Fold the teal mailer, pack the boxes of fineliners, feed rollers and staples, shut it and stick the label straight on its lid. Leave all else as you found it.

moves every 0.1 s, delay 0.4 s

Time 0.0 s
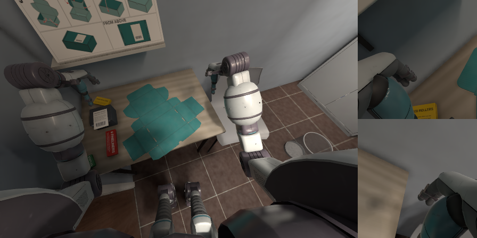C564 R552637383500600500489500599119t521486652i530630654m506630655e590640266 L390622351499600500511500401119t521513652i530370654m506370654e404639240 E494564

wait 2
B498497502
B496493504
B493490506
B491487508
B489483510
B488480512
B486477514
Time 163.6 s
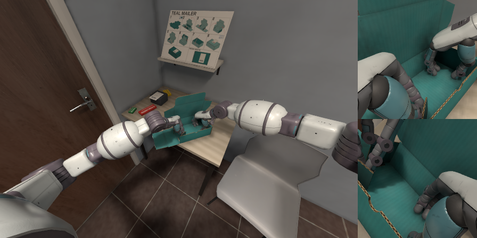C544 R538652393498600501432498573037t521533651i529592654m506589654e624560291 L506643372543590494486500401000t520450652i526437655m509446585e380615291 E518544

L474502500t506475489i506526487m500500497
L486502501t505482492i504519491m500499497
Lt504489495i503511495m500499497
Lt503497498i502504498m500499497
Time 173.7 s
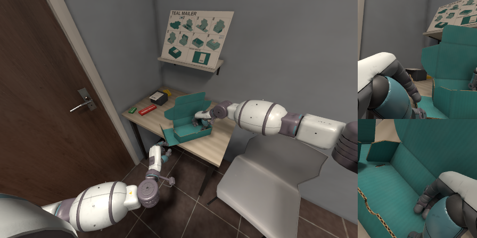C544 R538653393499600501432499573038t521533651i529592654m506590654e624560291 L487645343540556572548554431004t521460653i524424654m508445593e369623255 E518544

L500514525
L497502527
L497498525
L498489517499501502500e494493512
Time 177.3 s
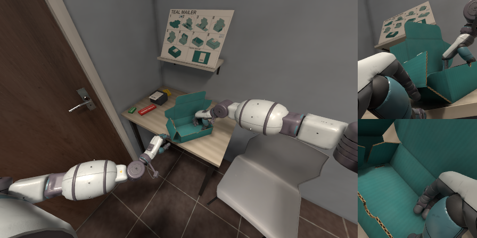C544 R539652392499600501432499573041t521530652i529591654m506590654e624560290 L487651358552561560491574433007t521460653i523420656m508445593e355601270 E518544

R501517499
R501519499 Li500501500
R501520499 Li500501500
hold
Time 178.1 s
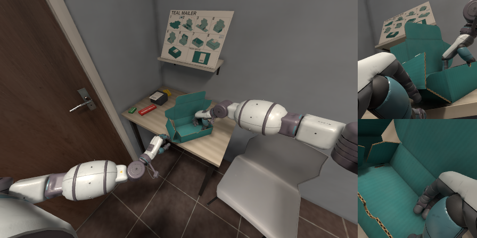C544 R539652393499600501432498573041t521529652i529591654m506590654e624561291 L487651358552561560491574433005t521460653i524424655m508445593e355601271 E518544

R501522499 L505497515508507507500
L505496517512510509500
L502499515513512509500i500498499
L500500513514512509500
L500500513514512509500i500497500
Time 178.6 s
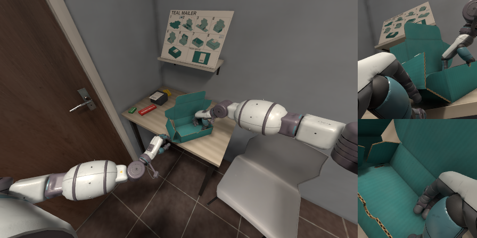C544 R539652394499600501432499573041t521529652i529591654m506590654e623561291 L488651359551561561489575434004t521460653i524425655m508445593e355601272 E518544

L501499513514512508500
L501498516513512508500i499497501
L502496520510514507500
L504493523507515507500
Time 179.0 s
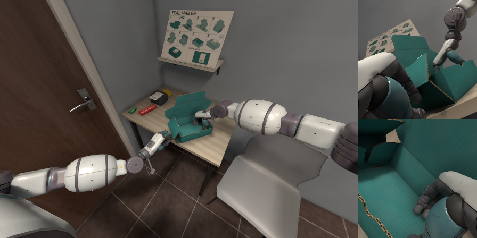C544 R539652394499600501432499573041t521529652i529590654m506590654e623561291 L488649364553555564471583453004t521460653i524426654m508445593e355598275 E518544

L505491522503512505500
L506490516501508503500i499497501
L506489511499505501500
L507489509499504501500
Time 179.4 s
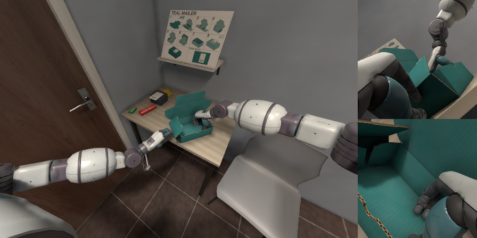C544 R539652394499600501432499574041t520529652i529590654m506590654e623561291 L489647369559549564455586475004t521460653i524425654m508445593e355594280 E518544

L508490508
L510492508499502500500
L513496508
L513499508
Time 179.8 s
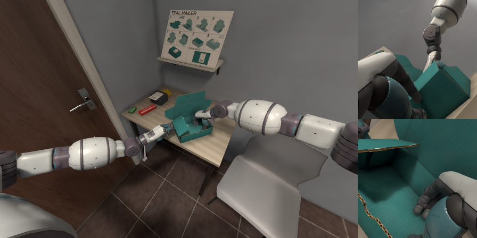C544 R539652394499600501432499573041t521529652i529590654m506590654e623561291 L491643374564550558448584485005t521460653i524424655m508445593e356588287 E518544

L509502506i500500501
Li500501500
hold
L501503503500500500500i500502499
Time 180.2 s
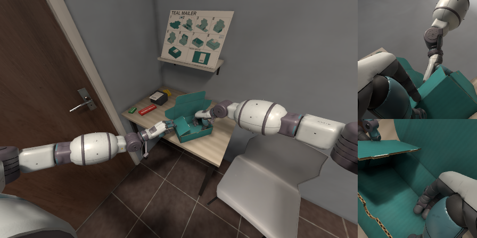C544 R539652394499600501432499573041t521529652i529590654m506590654e623561291 L495639376566551555447584486006t521460653i523422655m508445593e357587290 E518544

Li500502500
Lt500502500i500499500
L503503505t501506500i500496499
L505503507500501501500t501511500i499491499
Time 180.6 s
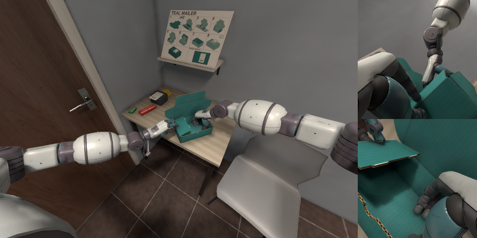C544 R539652394499600501432499573041t521529652i529590654m506590654e623561291 L497638377566551555447584486006t521460653i523422655m508445593e358588291 E518544

L506502507499501502500t501513500i499488499
L504500506498500502500t501511500i499493500
L504499505497498504500t500507500
L505500505496498507500i500501500
